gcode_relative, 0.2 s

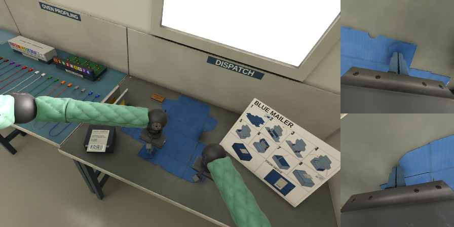R 734 -230 13, -1 -5 -100, -2 100 -5, 1. L 703 39 23, -16 -1 -99, -13 99 1, 2. Base. Camera 321 -195 808, 61 27 -74, 53 -84 13

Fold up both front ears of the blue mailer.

T1 G91 G1 X2.3 Y0.5 Z7.5 A-0.8 B6.2 C0.0 S6.4
T2 G91 G1 X1.7 Y-0.2 Z-1.2 A0.0 B0.0 C0.0 S6.8
